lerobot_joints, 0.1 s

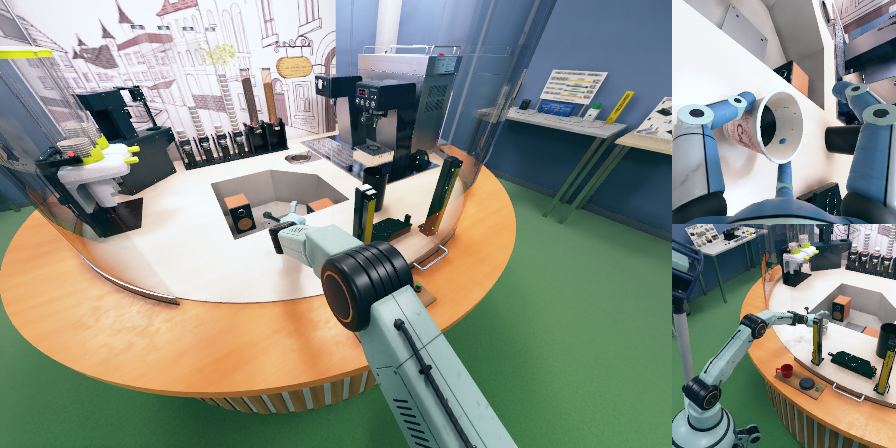R joints -31 50 61 85 -28 -16, 755 337 88, 89 3 -46, 25 -86 44, 88, tips 0 -44 146, 57 33 146, -40 24 146. Torso joints 149. Base. Camera 69 207 612, 79 -3 -62, -3 -100 0
{"j1.pos": -30.7, "j2.pos": 50.1, "j3.pos": 60.9, "j4.pos": 85.2, "j5.pos": -28.0, "j6.pos": -15.7, "grip.pos": 62, "thumb_x.pos": 0.0, "thumb_y.pos": -43.7, "thumb_z.pos": 145.7, "index_x.pos": 57.1, "index_y.pos": 33.3, "index_z.pos": 146.3, "middle_x.pos": -40.1, "middle_y.pos": 24.5, "middle_z.pos": 146.4, "t1.pos": 148.9, "forward.pos": 0.0, "left.pos": 0.0, "turn_left.pos": 0.0}

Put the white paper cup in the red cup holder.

{"j1.pos": -30.7, "j2.pos": 49.8, "j3.pos": 60.9, "j4.pos": 85.7, "j5.pos": -28.0, "j6.pos": -16.2, "grip.pos": 52, "thumb_x.pos": 0.0, "thumb_y.pos": -45.7, "thumb_z.pos": 146.7, "index_x.pos": 56.9, "index_y.pos": 33.6, "index_z.pos": 146.4, "middle_x.pos": -34.7, "middle_y.pos": 17.8, "middle_z.pos": 145.5, "t1.pos": 148.9, "forward.pos": -0.1, "left.pos": -0.1, "turn_left.pos": 0.0}
